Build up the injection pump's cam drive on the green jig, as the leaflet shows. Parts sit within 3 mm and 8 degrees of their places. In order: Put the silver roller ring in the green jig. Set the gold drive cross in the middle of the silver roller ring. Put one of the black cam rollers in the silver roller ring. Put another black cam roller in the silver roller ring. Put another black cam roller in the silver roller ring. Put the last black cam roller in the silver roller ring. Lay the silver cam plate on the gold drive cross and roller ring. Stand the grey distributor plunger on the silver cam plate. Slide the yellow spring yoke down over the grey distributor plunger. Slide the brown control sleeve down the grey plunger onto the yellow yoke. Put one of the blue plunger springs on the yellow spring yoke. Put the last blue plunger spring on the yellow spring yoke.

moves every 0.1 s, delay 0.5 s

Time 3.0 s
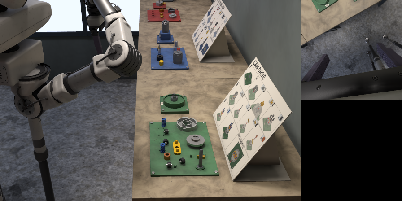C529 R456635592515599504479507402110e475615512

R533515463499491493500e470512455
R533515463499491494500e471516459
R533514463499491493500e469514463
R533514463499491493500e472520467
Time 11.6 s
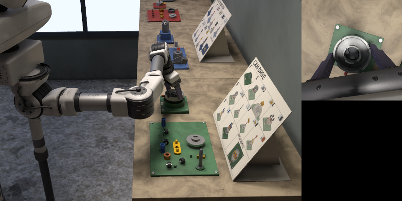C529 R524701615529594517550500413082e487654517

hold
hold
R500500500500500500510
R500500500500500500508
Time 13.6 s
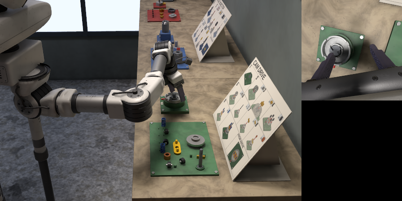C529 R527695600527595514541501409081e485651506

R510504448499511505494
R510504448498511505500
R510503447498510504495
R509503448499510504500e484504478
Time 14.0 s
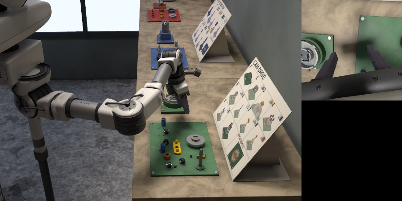C529 R531697578523597509527503404069e479654492

R509503448499510504494e485505481
R510504448499510505500
R510504450499510505495
R509504452499509504500
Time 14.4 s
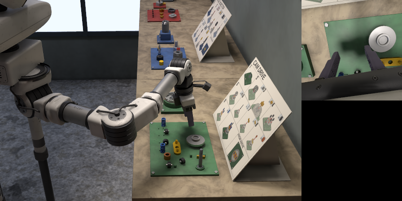C529 R535699556517598505512503401058e473654480

R506508463499507503500
R504513478499504501500
R502512491499502500500
hold
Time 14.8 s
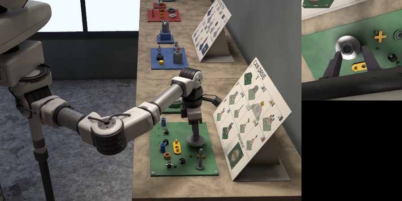C529 R538700533511599501497502400047e466656472

hold
hold
R499507500
R499513500
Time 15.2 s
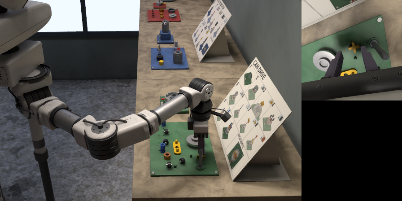C529 R541704517507600500486500401042e463657468

R499515500
R499512500
R500507500
hold
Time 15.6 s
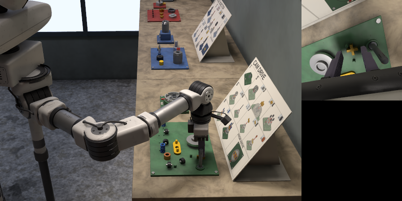C529 R541705517507600499486500401042e462657467

R500500500
R500500500500500500480
hold
R500500500
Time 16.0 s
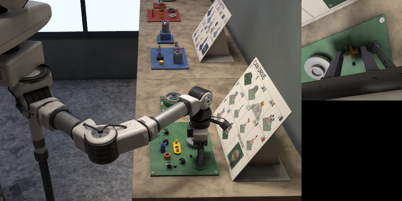C529 R541710517507600499486500401042e462660467

hold
hold
hold
R500498500
R500490502500500500492
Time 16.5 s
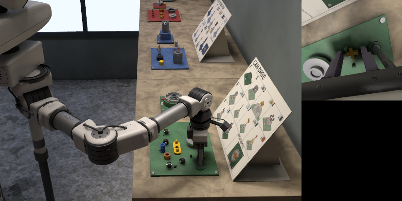C529 R541711517507600499486500401041e462660467

R499481507500498500500
R496475520500494500500
R493474534500490500500
R492477543500487500500
R492480547500486500500
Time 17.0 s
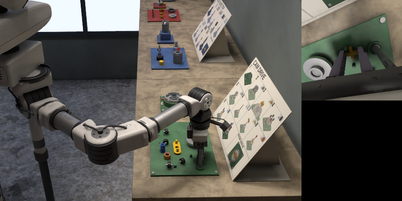C529 R541711517507600499486500401028e462660467

R491486549500486501500
R490492550500486501500e518498524
R490496551500486500500e519501527
R491499552500486500500
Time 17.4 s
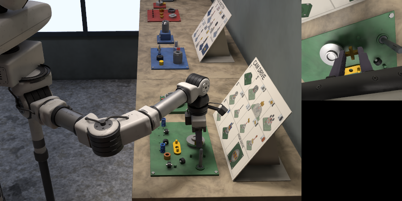C529 R539700527507600500496500400028e465655470

R491500552500486500500
R491500551501486500500
R490500551501486500500
R490500551500486500500
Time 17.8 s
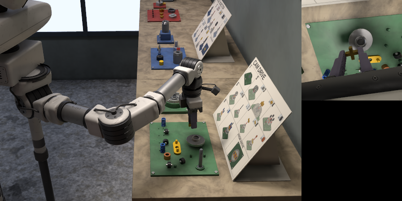C529 R535695548506600501517500401028e472652479

R490500552500486500500
R491500552501486500500
R491500551501487500500
R491500550500487499500
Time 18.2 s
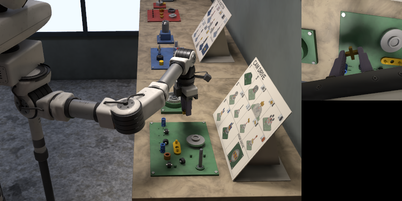C529 R532695570506600502537500407028e479651492

R491500548500487499500
R492500544500488500500
R494504531500492500500
R496508518501495500500
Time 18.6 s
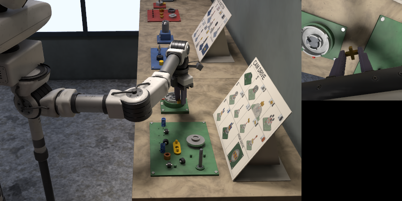C529 R528695592505600504555500417028e485651507

R499506507501498500500
hold
R500500500
hold
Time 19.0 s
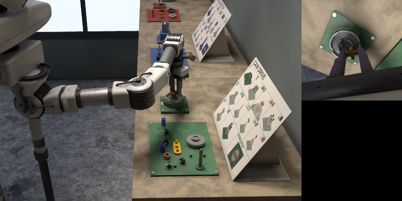C529 R524695612505600504569500428028e488650524

hold
hold
R500502499
R499504499
R499506499500501500500
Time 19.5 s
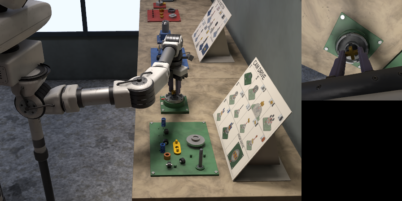C529 R524697615505600505571500430028e488651528

R500507500
R500507500e501508501
R500506500e500506499
Re500504499
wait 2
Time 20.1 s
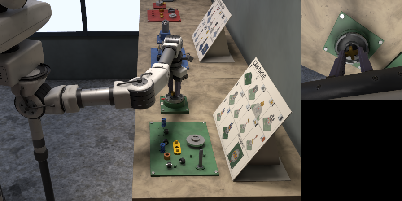C529 R523699614505600505571500429028e488651528

R500501500
R500500500500500500510
R500500500500500500504
R500498500
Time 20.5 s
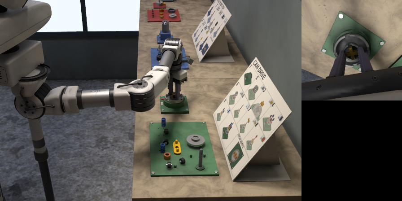C529 R523701614505600505570500429028e488654528

R500489500
R500481497
R500483483497503499500
R500492466493507499500
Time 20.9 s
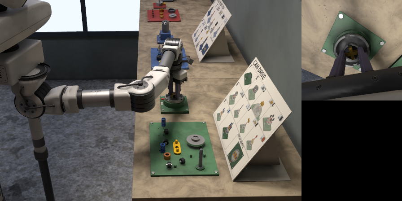C529 R523701614505600505570500429028e489654528

R500503456492509499500
R500510455492509499500
R499510464493508500500
R499507476495505500500
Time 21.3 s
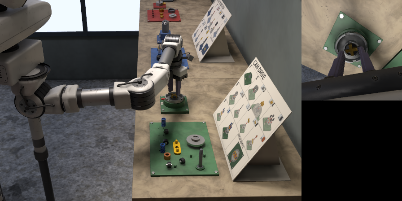C529 R523696613505600505570500429032e488652528

R500504488497502500500
R500502496
hold
hold
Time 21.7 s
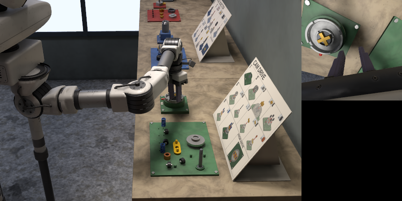C529 R523698596507600493561490421032e487649517

R498500493502503498500
R495500485503506496500
R493499475505508495500
R491499469507510494500
R490499464508512492500
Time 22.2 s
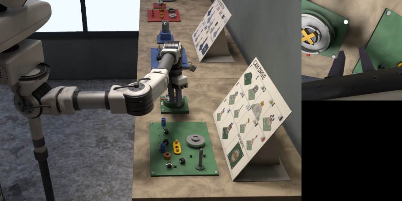C529 R523699591506599489558487420032e487649514

R489499463508513492500
R489500462508513492500e475511452
R490500462508512492500
R491501465507512493500
